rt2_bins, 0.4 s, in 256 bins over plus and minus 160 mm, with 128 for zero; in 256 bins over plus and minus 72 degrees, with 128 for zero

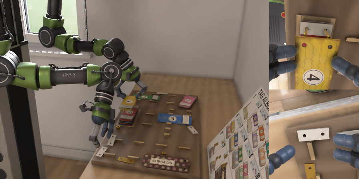R 365 -167 65, -4 0 -100, 11 99 0, 50, tips 0 -34 131, 12 33 132, -12 33 133. L 395 149 98, 2 0 -100, 100 1 2, 45, tips 0 31 129, 12 -30 131, -12 -30 131. Base. Camera 638 -930 583, -19 91 -37, 98 21 1

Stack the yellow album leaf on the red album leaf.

0 128 128 128 128 128 128 153 128 128 128 128 128 128 128 128 128 127 131 126 128 128 128 194 128 128 128 128 128 128 128 128 128 128 128 128
